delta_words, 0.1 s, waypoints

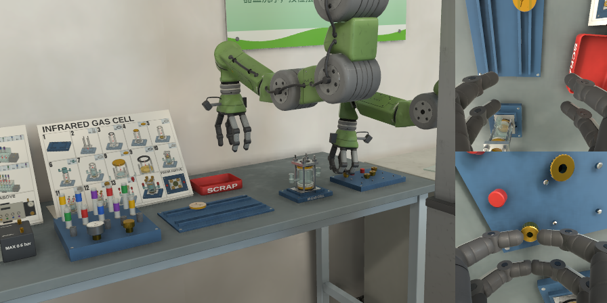R 349 435 1549, -14 99 -3, 21 0 -98, 12, tips 18 -15 131, 18 14 131, -18 6 130, -18 -6 130. L 1 288 1420, 0 100 0, -45 0 89, 74, tips 19 45 146, 18 -45 147, -18 -45 146, -18 45 146. Base. Camera 467, -1 21 98, 100 5 0

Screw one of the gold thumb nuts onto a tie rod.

R left 1 up 13 near 1 tipaway 0 close 12t500504498i500494497m500496498r500504498 L right 0 ccw 1 open 1t500500500i500500500m500500500r500501500 B500500500
